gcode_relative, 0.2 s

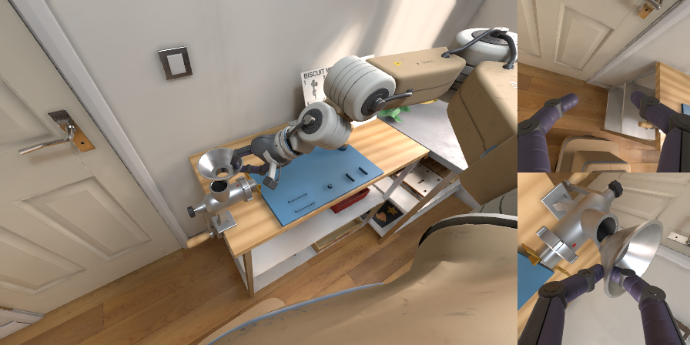R 410 -165 250, 56 43 -71, 38 64 67, 0, tips 0 -6 145, 0 7 146. L 428 381 306, 64 -25 -72, 17 -88 45, 60, tips 0 39 146, 0 -38 146. Base. Head -29 49. Camera 87 -37 624, 58 -32 -75, -49 -87 0

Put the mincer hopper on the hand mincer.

T1 G91 G1 X-3.6 Y10.7 Z2.2 A-0.8 B-0.3 C2.7 S0.0
T2 G91 G1 X0.0 Y0.3 Z-0.1 A0.0 B0.0 C0.0 S59.9
